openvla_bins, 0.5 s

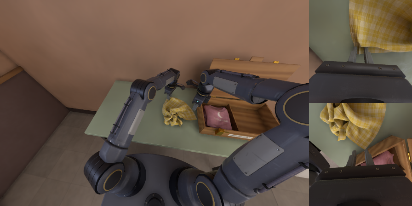R 253 22 636, 0 62 79, 60 -63 49, 26. L 123 -51 852, 0 61 79, -56 65 -51, 21. Base. Camera 651, 0 -62 -79

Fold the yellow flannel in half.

128 128 128 128 128 128 59 127 130 127 128 128 127 25 128 128 128
